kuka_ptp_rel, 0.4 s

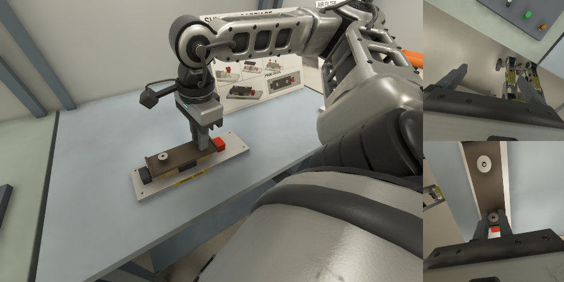R joints 112 65 -101 132 -78 90 166, 318 -230 67, 0 0 -100, 98 -17 0, 21. L joints 126 86 -93 130 -66 113 -131, 271 330 155, 1 1 -100, 0 -100 -1, 110. Torso joints 349. Base. Head -44 45. Camera 99 -57 344, 51 -49 -71, -69 -72 0

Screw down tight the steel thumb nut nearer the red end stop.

R: PTP_REL {A1 -0.06, A2 -0.23, A3 0.02, A4 -0.16, A5 0.01, A6 -0.04, A7 0.20}
R: GRIP(34.6)
